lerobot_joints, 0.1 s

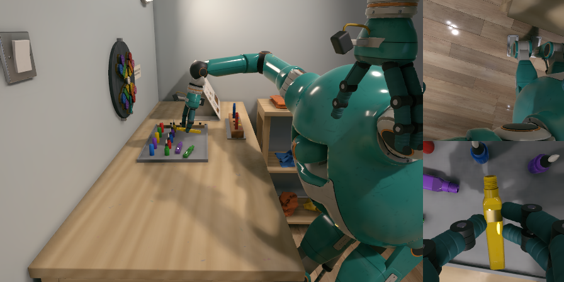R joints -42 90 67 114 94 -73 106, 386 -510 62, 22 0 -97, -1 -100 0, 12, tips 0 -14 145, 12 14 146, -12 15 146. L joints 170 106 -82 131 -35 115 -17, 242 285 309, 0 0 -100, 0 -100 0, 126, tips 0 75 145, 12 -74 147, -12 -74 147. Torso joints 362. Base. Camera 580 646 441, -23 -91 -35, -97 25 0
{"right_j1.pos": -41.6, "right_j2.pos": 90.2, "right_j3.pos": 67.1, "right_j4.pos": 113.6, "right_j5.pos": 94.4, "right_j6.pos": -73.3, "right_j7.pos": 106.4, "right_grip.pos": 9, "right_thumb_x.pos": 0.0, "right_thumb_y.pos": -14.4, "right_thumb_z.pos": 144.9, "right_index_x.pos": 11.5, "right_index_y.pos": 14.1, "right_index_z.pos": 146.2, "right_middle_x.pos": -11.5, "right_middle_y.pos": 14.7, "right_middle_z.pos": 146.0, "left_j1.pos": 169.7, "left_j2.pos": 105.6, "left_j3.pos": -82.2, "left_j4.pos": 130.8, "left_j5.pos": -34.7, "left_j6.pos": 115.4, "left_j7.pos": -17.3, "left_grip.pos": 100, "left_thumb_x.pos": 0.0, "left_thumb_y.pos": 75.1, "left_thumb_z.pos": 145.4, "left_index_x.pos": 11.5, "left_index_y.pos": -74.0, "left_index_z.pos": 146.6, "left_middle_x.pos": -11.5, "left_middle_y.pos": -74.0, "left_middle_z.pos": 146.6, "t1.pos": 362.0, "forward.pos": 0.0, "left.pos": 0.0, "turn_left.pos": 0.0}

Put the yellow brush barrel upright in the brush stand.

{"right_j1.pos": -39.7, "right_j2.pos": 78.0, "right_j3.pos": 69.4, "right_j4.pos": 123.1, "right_j5.pos": 87.6, "right_j6.pos": -65.5, "right_j7.pos": 106.9, "right_grip.pos": 0, "right_thumb_x.pos": 0.0, "right_thumb_y.pos": 0.3, "right_thumb_z.pos": 138.5, "right_index_x.pos": 11.5, "right_index_y.pos": 2.5, "right_index_z.pos": 141.6, "right_middle_x.pos": -11.5, "right_middle_y.pos": 4.0, "right_middle_z.pos": 142.2, "left_j1.pos": 169.8, "left_j2.pos": 105.5, "left_j3.pos": -82.2, "left_j4.pos": 130.7, "left_j5.pos": -34.7, "left_j6.pos": 115.5, "left_j7.pos": -17.2, "left_grip.pos": 100, "left_thumb_x.pos": 0.0, "left_thumb_y.pos": 75.1, "left_thumb_z.pos": 145.4, "left_index_x.pos": 11.5, "left_index_y.pos": -74.0, "left_index_z.pos": 146.6, "left_middle_x.pos": -11.5, "left_middle_y.pos": -74.0, "left_middle_z.pos": 146.6, "t1.pos": 361.6, "forward.pos": -0.2, "left.pos": -0.1, "turn_left.pos": 0.0}
